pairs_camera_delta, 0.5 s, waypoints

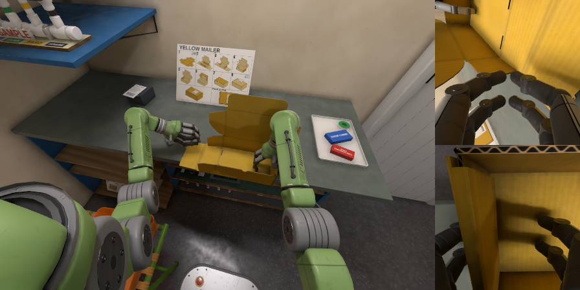R 214 93 764, 0 64 77, -98 -16 14, 75, tips 18 -45 146, 18 46 146, -18 45 146, -18 -46 147. L -94 -29 808, 81 28 51, -57 58 58, 4, tips 19 10 147, 18 -9 146, -18 -10 147, -18 9 146. Base. Head 14 50. Camera 1463, 0 -64 -77

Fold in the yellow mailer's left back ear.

R: position x=-6 y=+5 z=+7 rotation rx=+0.1 ry=-0.1 rz=+0.0 grip=+2 thumb thumb_x=+0 thumb_y=+0 thumb_z=+0 index index_x=+0 index_y=+2 index_z=+0 middle middle_x=+0 middle_y=+4 middle_z=+1 ring ring_x=+0 ring_y=-1 ring_z=+0 | L: position x=+0 y=+0 z=+0 grip=+1 index index_x=+0 index_y=+0 index_z=+0 middle middle_x=+0 middle_y=+0 middle_z=+0 ring ring_x=+0 ring_y=+0 ring_z=+0 | base forward=+0 left=+0 turn_left=-0.1 | head pan=-0.1 tilt=-0.1
